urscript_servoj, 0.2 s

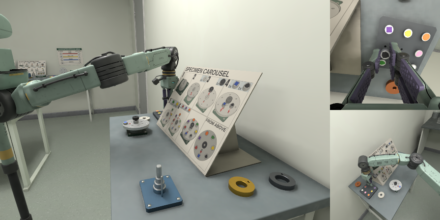R joints 24 106 -89 70 105 -97 36, 825 126 70, -1 1 -100, -18 98 1, 16. Torso joints 568. Base. Camera 548 -728 308, 28 92 -28, 96 -29 -1
servoj([0.4266, 1.8474, -1.5457, 1.2180, 1.8333, -1.6853, 0.6249])
rq_move(222)
set_torso([0.568])
set_base([0.000, 0.000, 0.0000])

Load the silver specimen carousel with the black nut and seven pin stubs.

servoj([0.4359, 1.9034, -1.4880, 1.1952, 1.8619, -1.7609, 0.6032])
rq_move(234)
